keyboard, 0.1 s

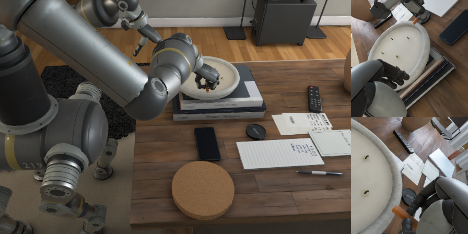R 108 589 745, 0 100 0, 100 0 3, 0, tips 15 29 90, 16 46 92, 6 37 54, -8 33 49, -17 34 45. L -93 526 854, -21 98 -1, -98 -21 -2, 81, tips 13 10 103, 18 -89 104, 3 -89 105, -11 -90 102, -24 -88 86. Camera 1205, 0 69 72, 100 0 0

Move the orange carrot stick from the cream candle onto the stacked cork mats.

R> a2 f1 s23
